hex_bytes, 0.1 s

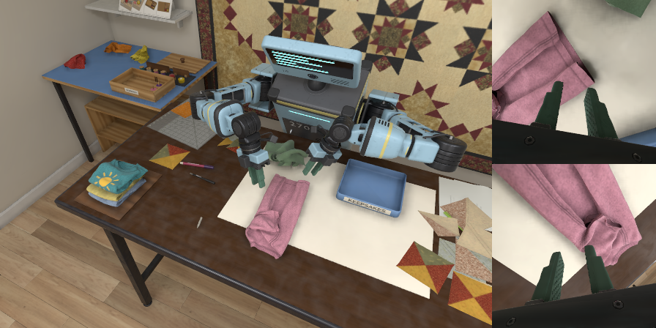R 32 781 759, 19 94 -29, 60 -34 -72, 28. L 225 817 846, -38 93 1, 88 36 30, 28. Base. Camera 900, -1 68 74, 100 1 0

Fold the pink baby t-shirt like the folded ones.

83A78E7CF7DF8238E2B847F78057F47F5844768BE4800800800
